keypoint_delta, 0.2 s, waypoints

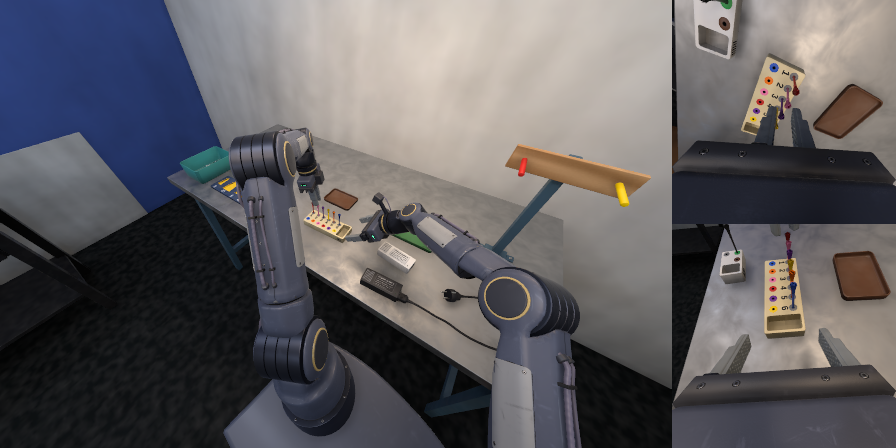R 71 575 519, -65 64 41, 54 0 84, 90. L -71 534 625, 17 98 -4, 22 0 98, 19. Camera 1502, 0 73 69, 100 0 0

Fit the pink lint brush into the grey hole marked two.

R528471483501500499500500499 L494467480504500517497500484
